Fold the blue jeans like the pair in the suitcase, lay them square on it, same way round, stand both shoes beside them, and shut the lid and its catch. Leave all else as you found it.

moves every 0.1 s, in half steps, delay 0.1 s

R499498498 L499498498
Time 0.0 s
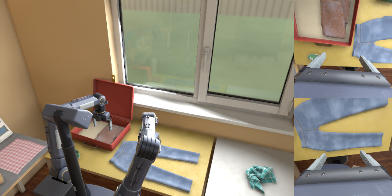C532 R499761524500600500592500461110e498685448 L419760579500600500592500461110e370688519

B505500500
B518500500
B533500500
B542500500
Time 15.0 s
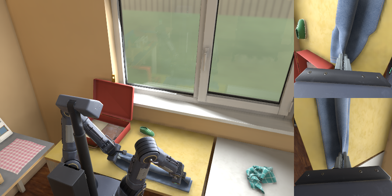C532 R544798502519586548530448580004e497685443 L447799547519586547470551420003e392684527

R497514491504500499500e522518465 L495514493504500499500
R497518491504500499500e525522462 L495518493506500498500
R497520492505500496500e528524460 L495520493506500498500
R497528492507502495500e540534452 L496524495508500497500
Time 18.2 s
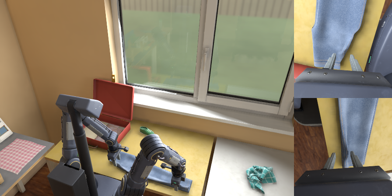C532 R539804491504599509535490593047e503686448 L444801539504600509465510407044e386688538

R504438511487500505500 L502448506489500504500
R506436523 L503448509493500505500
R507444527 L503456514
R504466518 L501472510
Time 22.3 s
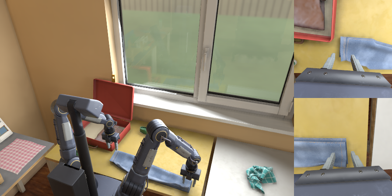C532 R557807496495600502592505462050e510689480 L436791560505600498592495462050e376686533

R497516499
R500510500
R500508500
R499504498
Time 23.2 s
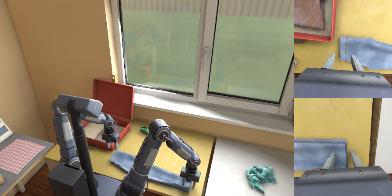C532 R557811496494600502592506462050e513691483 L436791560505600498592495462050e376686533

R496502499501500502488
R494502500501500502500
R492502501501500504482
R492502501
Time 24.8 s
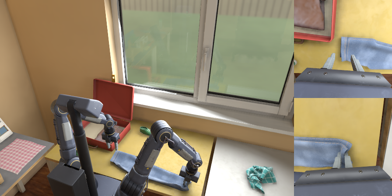C532 R553810498484598507591518462009e515692482 L436791560505600498592495462050e376686533

hold
hold
R494482500498500494500
R492460501494500489500e460476478
R488452502493500487500e453474470
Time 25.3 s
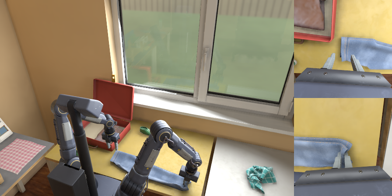C532 R552809498485599507591516462008e513690481 L436791560504600498592495462050e376686533

R484456503494500489500e460476463
R480458505496500489500e463478456
R479460507495500487500e466482451
R474464509493500487500
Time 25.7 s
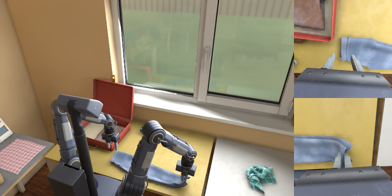C532 R549799499494600503592506462008e504685472 L436791560504600498592495462050e376686533

R470468511493500487500
R468470511493500487500
R466474512496500489500
R462478513496500489500
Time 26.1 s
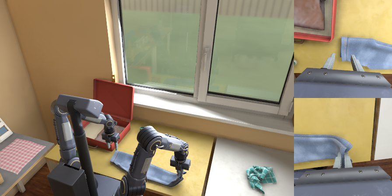C532 R543792502504600498592495462008e500683458 L436791560504600498592495462050e376686533

R460484514493500487500
R459486516493500486500
R459490516495500487500
R459494516496500489500
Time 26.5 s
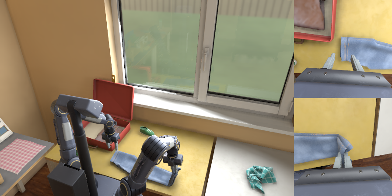C532 R535789505514599494591485462008e505686448 L436791560505600498592495462050e376686533

R457498515495500487500
R458504515495500487500
R460508514494500489500
R460512514494500489500
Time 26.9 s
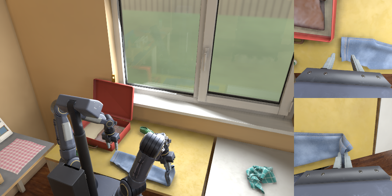C532 R527788509524597491589474463008e502684453 L436791560504600498592495462050e376686533

R467512514496500489500
R479508507
R492502501499500498500
R499500498
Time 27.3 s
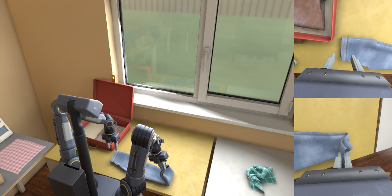C532 R520791512531594487587466464008e493681463 L436791560505600498592495462050e376686533

hold
R497500499
R487508505498500494500
R475520509496500489500e442494558
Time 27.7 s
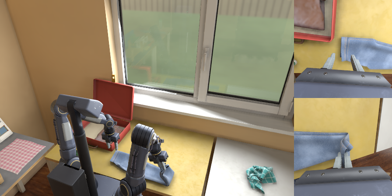C532 R520791512531594487587467464008e492681464 L436791560505600498592495462050e376686533

R474526509495500487500
R477528508495500487500
R480530505496500489500
R484532503496500489500
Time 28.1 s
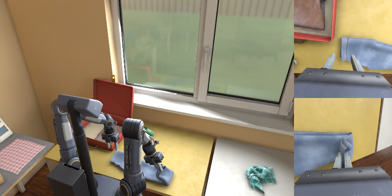C532 R515797514540590484583457465008e479681478 L436791560505600498592495462050e376686533

R490534501494500489500
R494534502494500489500
R498520501497500492500
R497506499
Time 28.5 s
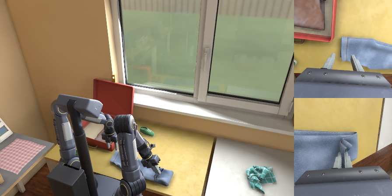C532 R512804515547586480579449467008e468686492 L436791560505600498592495462050e376686533

hold
hold
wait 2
R502498499
hold
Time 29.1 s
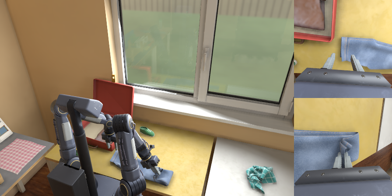C532 R512805515548585480579448467008e466686493 L436791560505600498592495462050e376686533

hold
hold
R501498497504500505510
R501498497506500511523
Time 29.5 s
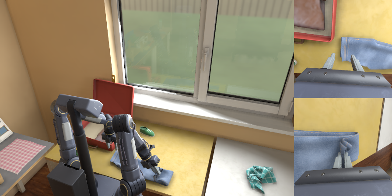C532 R512805515548585480579448467008e467686493 L436791560505600498592495462050e376686533

R499496498505500515500
R496496499506500517532
R492496503509500520500
R490498501510500522500
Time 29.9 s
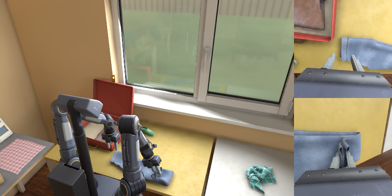C532 R512804515537591484584460465028e475684487 L436791560505600498592495462050e376686533

R486502503510500524500
R481506507511500526500
R476506510511500526500
R472506510510500524500
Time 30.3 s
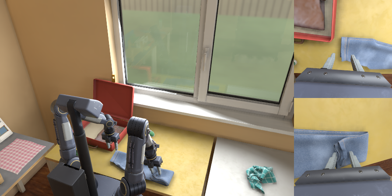C532 R509805516519598492590479462040e486682480 L436791560505600498592495462050e376686533

R470504511510500522500
R470502511509500518500
R470502511507500514500
R470498511505500513500
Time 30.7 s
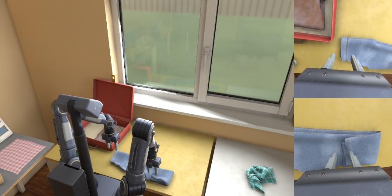C532 R502806519504600499592495461040e493683477 L436791560505600498592495462050e376686533

R475488509503500509500
R481476507503500508500
R492458501503500508500
R505442496505500507504
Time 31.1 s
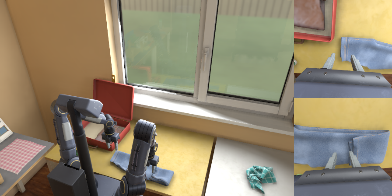C532 R497803521497600501592503462040e495683473 L436791560505600498592495462050e376686533

R520428491505500509500
R529428486503500509500
R521454488
hold
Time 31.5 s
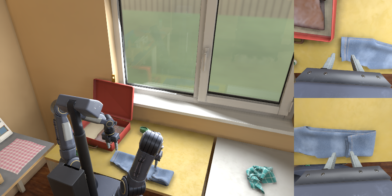C532 R502788519491599504592510462044e502684455 L436791560505600498592495462050e376686533

hold
R497500499500500500500
hold
hold
R532482482 L498508494499500498500
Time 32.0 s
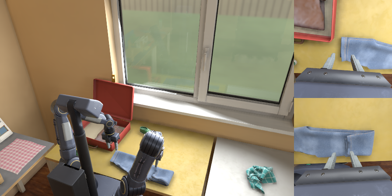C532 R502788519491600504592510462044e503685453 L436791560505600498592495462050e376686533

R564464465 L499520492
R574458457 L500532489499500498500
R574462457 L500542489499500498500
R574464457 L499544490499500496500
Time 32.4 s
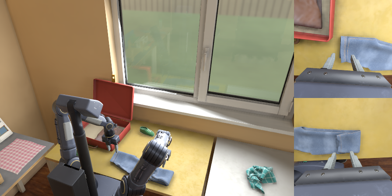C532 R515781512491599504592510462044e506688442 L436796558506600497592494462050e378687534

R576464456e508518457 L499544490
R572468458e508516468 L500538494
R573470460 L499534496
R574470457 L497528499
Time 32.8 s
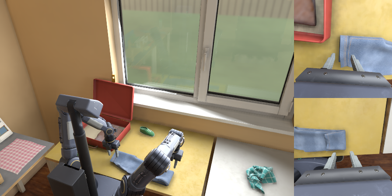C532 R532774503491599504592510462044e507691433 L436806557507600497592492462050e382689539

R572474458 L498522501
R574476457 L499518498
R573480460 L499512498
R575482459e502492523 L497508499
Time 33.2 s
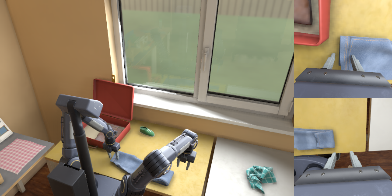C532 R548768494490599504592510462044e507692431 L436810557507600497592492462050e386690542

R571486460e502490531 L497506499
R558488467e500486536
R546492473e493480553
R541492477e500490536
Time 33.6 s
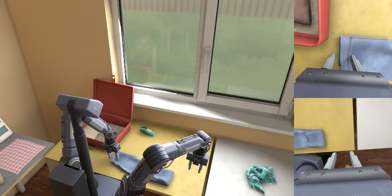C532 R562766487490599504592511462044e507689438 L436811557508600497592492462050e386691543

R546490473e528516490
R558490467
R556494467
R530498483
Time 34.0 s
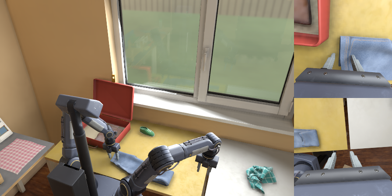C532 R574764480490599504592510462044e512692438 L436811557508600497592492462050e386691543

L497504499500500500503
L497504499500500500503
hold
R497498499
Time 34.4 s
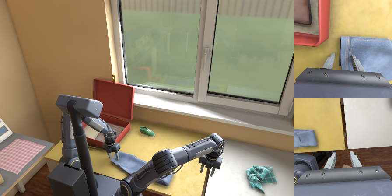C532 R576764479491599504592510462044e516695436 L436811557508600497592491462053e386691543

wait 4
R497498499
hold
hold
R497498499 L501504497500500500496
L503504497
L503504497
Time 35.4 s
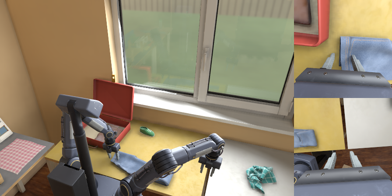C532 R576764479491600504592510462044e516694436 L436811557508600497592491462053e386691543

L503504497
L503504497499500498496
L505504496499500496500
L505504496499500496496
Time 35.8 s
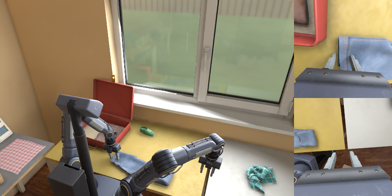C532 R576764479491599504592510462044e516694436 L437811556510599496592490462045e386691543

L507504495498500494500
L505504496495500493496
L509504495497500492500
L509504495497500492496
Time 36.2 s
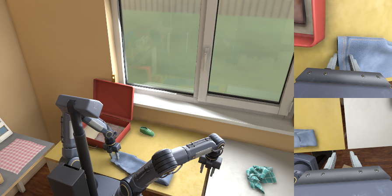C532 R576764479491600504592510462044e516694436 L438811556513599494591486462037e385691544

L511504494
L511504494498500494496
L513504493
L508504493499500496496
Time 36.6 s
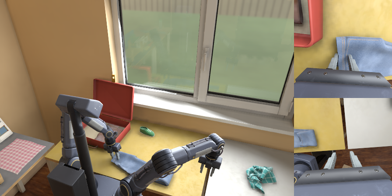C532 R576764479491600504592510462044e516694436 L440811555516599494591483462031e384691544

hold
L503504497499500498496
hold
L501502497499500498496
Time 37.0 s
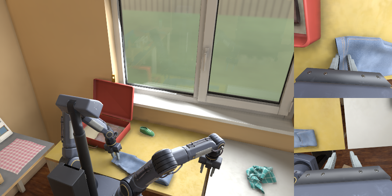C532 R576764479491599504592510462044e516694436 L441811555516598494591483462025e385692544

hold
L497502499500500500496
hold
L496504499500500500496
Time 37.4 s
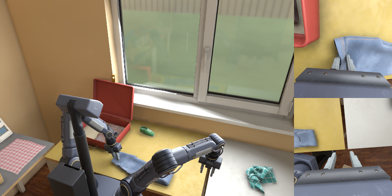C532 R576764479491599504592510462044e516694436 L441811555517598493591482462018e385692544

L496504499498500501491
L496504499499500503493
L496504499501500502495
hold
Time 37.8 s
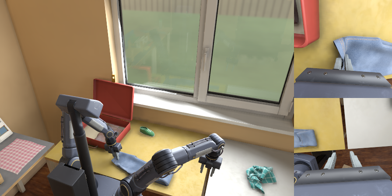C532 R576764479491599504592510462044e516694436 L441811555517598493591482462007e385692545

hold
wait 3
L497486499
L497468499501500504500
L499460498
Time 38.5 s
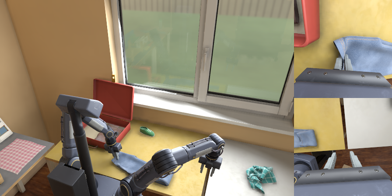C532 R576764479491599504592510462044e516694436 L441809555517598493591482462007e384691544

L503460497501500504500
L505458496501500504500
L507458495501500504500
L509458495501500504500
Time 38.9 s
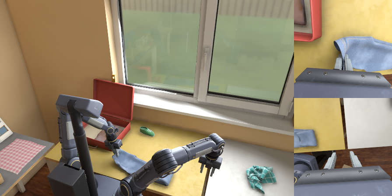C532 R576764479491599504592510462044e516694436 L442801554514599494591485462007e381688538

L513456493501500504500
L516458492502500506500
L520454491
L521456488503500503500
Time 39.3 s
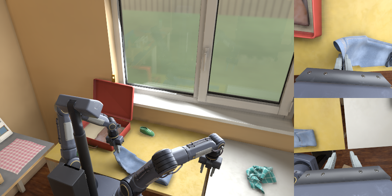C532 R576764479491600504592510462044e516694436 L445792553510599495592489462007e380687535

L525456487504500505500
L531456485502500506500
L535458484502500506500
L538462482502500506500
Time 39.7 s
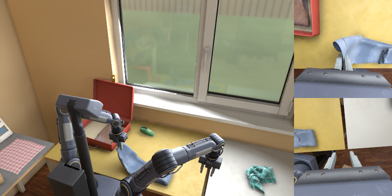C532 R576764479491599504592510462044e516694436 L452782551506600497592493462007e382686532

L540462482501500504500
L544464480501500504500
L548466479502500506500
L549472476504500505500
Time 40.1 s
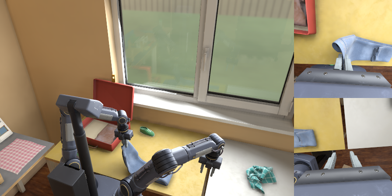C532 R576764479491600504592510462044e516694436 L461774547503600499592497462007e388686532

L551474476504500505500
L553478475502500506500
L555480476502500506500
L557486476504500505500
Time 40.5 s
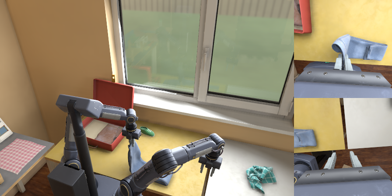C532 R576764479491600504592510462044e515694436 L473768542498600500592502462007e399687532

L557490474504500505500
L558494473502500506500
L558498473502500506500
L557504474503500503500
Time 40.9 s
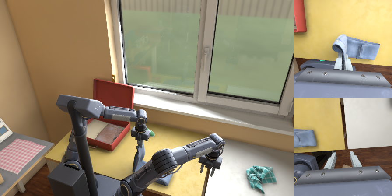C532 R576764479491600504592510462044e515694436 L486766536493600502592507462007e413691531

L557506474503500503500
L555510474502500506500
L553516475502500506500
L552520478504500505500
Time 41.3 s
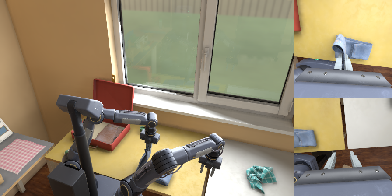C532 R576764479491600504592510462044e515694436 L499767531489599504592512462007e428697528

L548520479504500505500
L543524478502500506500
L542528481501500504500
L538530482503500503500
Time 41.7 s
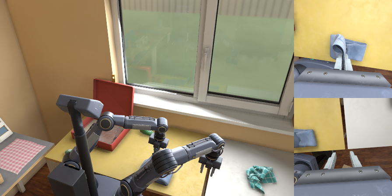C532 R576764479491600504592510462044e515694436 L510772526485599506591516462007e441706523

L533532484504500505500
L531534485502500506500
L527534486501502504500
L523534488503502503500
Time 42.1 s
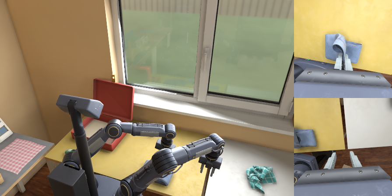C532 R576764479491600504592510462044e515694436 L518780523481598507591521463007e451716519

L519532489503500503500
L511520494
L502506499501500502500
hold
